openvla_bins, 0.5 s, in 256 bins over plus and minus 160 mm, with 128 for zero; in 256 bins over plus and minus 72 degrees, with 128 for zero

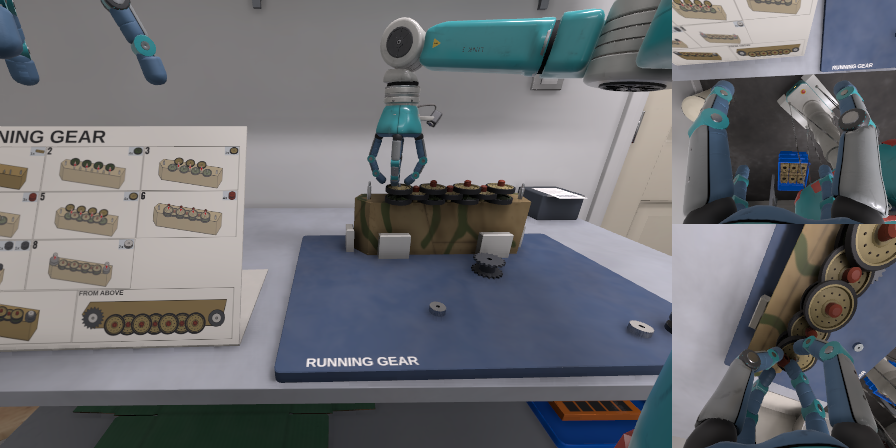R 112 -87 526, -1 94 35, -27 33 -90, 7, tips 0 -10 124, 23 0 123, 0 10 124, -23 0 123. L -193 -101 165, 0 93 36, 73 -24 64, 126, tips 0 73 123, 73 0 123, 0 -73 123, -73 0 123. Base. Head -43 21. Camera 1077, 0 -93 -36

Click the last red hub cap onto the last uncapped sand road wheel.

128 128 128 128 128 128 0 128 128 128 128 128 128 128 128 128 128 128 128 128 128 128 128 128 128 255 128 128 128 128 128 128 128 128 128 128 128 128 128 128 128 128 128
